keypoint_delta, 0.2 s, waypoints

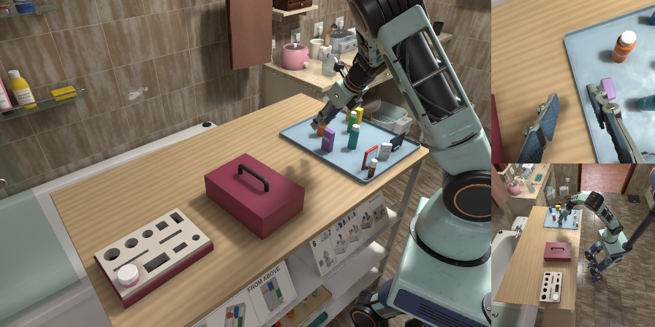R 239 550 969, -31 86 40, 80 2 59, 46. Base. Camera 706, -2 60 80, 100 3 0

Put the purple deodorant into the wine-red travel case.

R530511530501500504503500501
